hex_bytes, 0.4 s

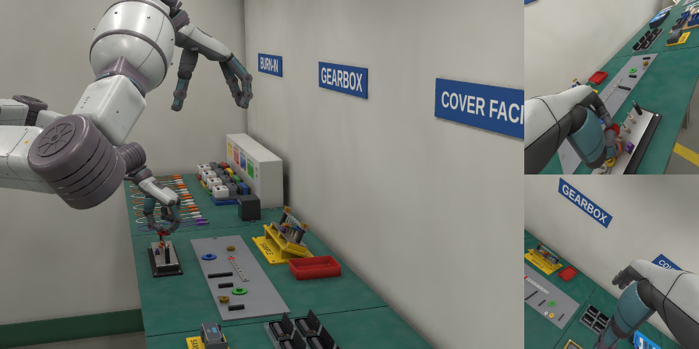R -116 152 1408, 0 100 0, 94 0 34, 119, tips 21 -14 152, 30 130 154, 6 130 155. L -307 595 1887, 2 100 -4, -95 3 30, 0, tips 25 -43 133, 27 -70 136, 9 -55 79. Base. Camera 691, -1 22 98, 100 2 0

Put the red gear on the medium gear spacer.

80080080080080080000080080080080080080080080080081080584F800800800FFF800800800800800800800800800800800800
